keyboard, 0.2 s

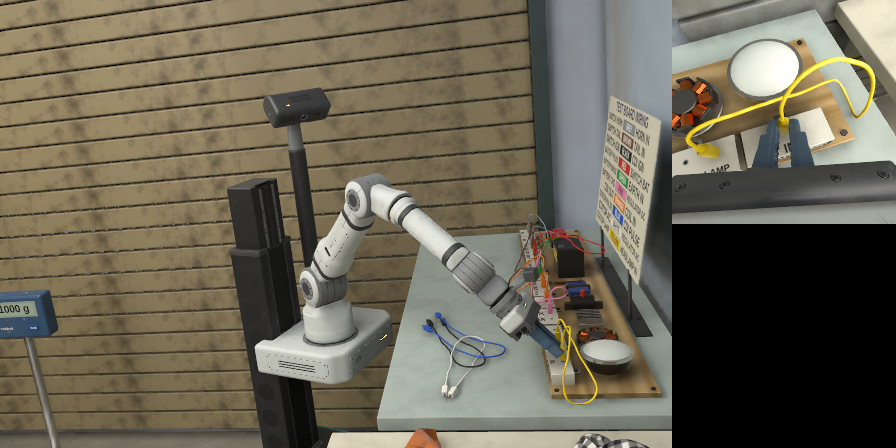R 372 650 1310, 64 70 -30, -42 0 -91, 11. Base. Camera 1534, -3 25 97, 99 12 0

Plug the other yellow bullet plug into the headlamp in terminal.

> d1 f5 x11
